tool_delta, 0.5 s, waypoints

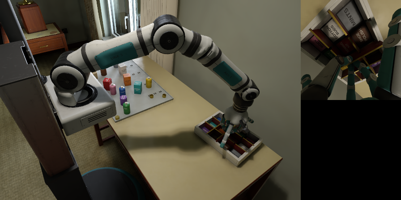R 381 733 649, -2 100 4, -62 -4 78, 5, tips 0 -5 146, 117 -38 125, 7 11 146, -7 11 146, -118 -38 124. Base. Camera 799, 0 64 77, 100 0 0

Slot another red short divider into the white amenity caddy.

R499499504500499501495t500509495i500500500m496492496r504495496l501500501 B500500500
